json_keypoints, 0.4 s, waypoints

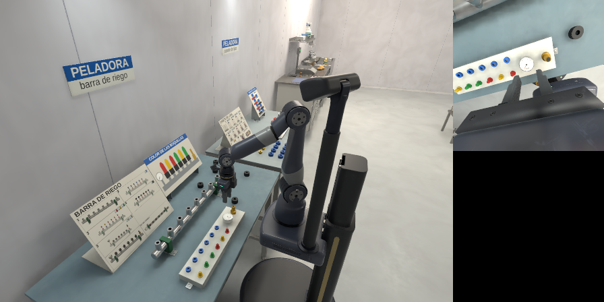R 337 141 173, 0 -1 -100, 0 -100 1, 35. Base. Camera -69 985 925, 38 -80 -47, -90 -43 -1
{"arm": {"points": [336.9, 142.1, 292.7, 337.3, 168.6, 172.4, 337.3, 113.6, 172.9]}, "base": [0.0, 0.0, 0.000]}

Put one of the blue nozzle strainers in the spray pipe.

{"arm": {"points": [351.7, 214.1, 229.4, 352.2, 241.9, 109.5, 352.2, 186.9, 109.3]}}
